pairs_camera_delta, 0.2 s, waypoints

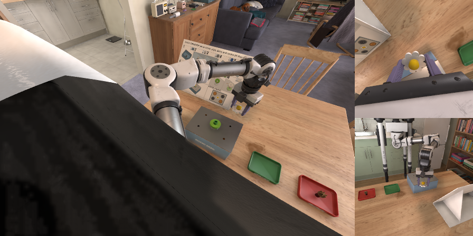R 295 -43 639, 0 62 78, 56 65 -51, 54. Base. Camera 590, 0 -63 -78

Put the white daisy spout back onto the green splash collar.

position x=-28 y=-9 z=-39 rotation rx=-0.4 ry=+0.1 rz=+0.5 grip=-10 | base forward=+0 left=+0 turn_left=+0.0
